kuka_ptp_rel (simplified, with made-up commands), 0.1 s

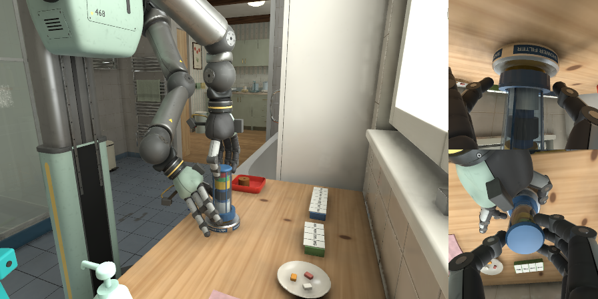R joints 88 17 -121 88 -58 -1 71, 517 -91 158, 1 1 -100, 0 100 1, 44, tips 0 -29 143, 23 22 145, 0 33 146, -23 23 145. L joints 34 -8 -99 57 29 -77 -5, 511 -95 44, 67 22 -71, -31 95 0, 83, tips 0 51 145, 23 -98 133, 0 -49 147, -23 -102 129. Torso joints 902. Base. Camera 773 -702 385, -36 90 -25, 93 38 0

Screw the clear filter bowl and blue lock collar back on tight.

R: GRIP(29.7)
L: PTP_REL {A1 -0.12, A2 -1.21, A3 0.36, A4 -1.73, A5 -0.24, A6 -0.86, A7 1.26}
L: GRIP(72.9)
L: SET_thumb({thumb_x 0.0, thumb_y -3.5, thumb_z 0.0})
L: SET_middle({middle_x 0.0, middle_y 3.5, middle_z 0.0})
